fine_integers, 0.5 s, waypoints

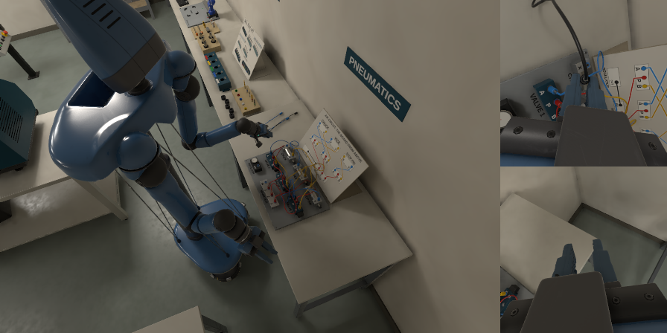R 504 -372 1137, 72 -26 -65, -34 -94 0, 26. L 404 339 979, 48 43 -76, 85 -2 52, 11. Base. Camera 576 -658 2134, -17 55 -82, 98 16 -10
50426,-37235,113699,26827,-4768,12452,2645,40360,33877,97909,19279,21408,10482,1143,0,0,0

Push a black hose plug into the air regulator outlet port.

50418,-37253,113708,26830,-4765,12452,2645,36196,25052,94943,26377,17198,10065,45,2,5,5
